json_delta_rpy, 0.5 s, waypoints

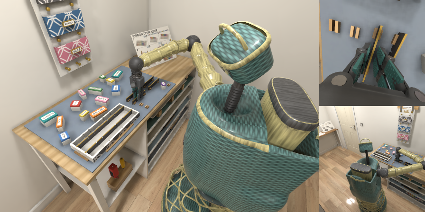R 560 -295 46, 0 0 -100, 96 -26 0, 19. Base. Camera 195 574 768, 18 -73 -66, -96 -27 3

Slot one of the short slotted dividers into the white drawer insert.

{"arm": {"position": {"x": -1.0, "y": -0.6, "z": 8.2}, "rotation": {"roll": 0.1, "pitch": -0.2, "yaw": 0.0}, "grip": 0.00}}
